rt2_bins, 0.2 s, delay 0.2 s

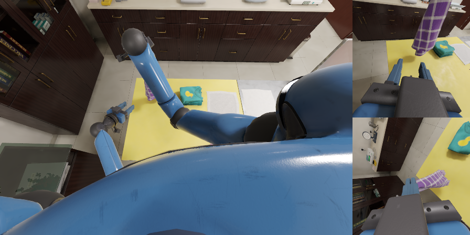R 634 -53 1308, 69 -18 -71, -71 -39 -59, 2. L 535 134 1054, 67 -59 -44, -66 -75 -1, 45. Base. Camera 87 -19 1740, 38 -13 -91, -31 -95 0

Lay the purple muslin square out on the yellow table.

0 130 130 128 143 132 117 255 128 122 128 128 128 137 141 128 128 128
